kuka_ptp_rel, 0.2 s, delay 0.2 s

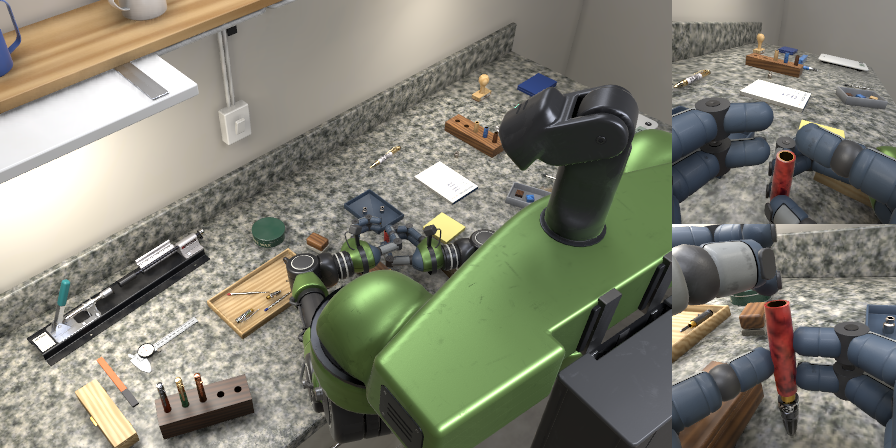R joints 23 4 81 88 -90 -3, 614 -215 61, 89 46 -5, 46 -89 0, 9, tips 0 -13 129, 12 13 130, -12 13 130. L joints -22 29 50 94 -85 -8, 612 -217 114, 39 -92 1, -92 -39 8, 13, tips 0 15 130, 12 -14 131, -12 -15 131. Torso joints 683. Base. Camera -263 502 1206, 60 -40 -70, -56 -83 -1

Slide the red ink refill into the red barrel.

R: GRIP(0.0)
L: PTP_REL {A1 0.69, A2 -1.67, A3 3.44, A4 -0.25, A5 -0.55, A6 1.82}
L: GRIP(19.1)
L: SET_thumb({thumb_x 0.0, thumb_y 1.3, thumb_z 0.0})
L: SET_index({index_x 0.0, index_y -1.4, index_z 0.0})
L: SET_middle({middle_x 0.0, middle_y -1.4, middle_z 0.0})
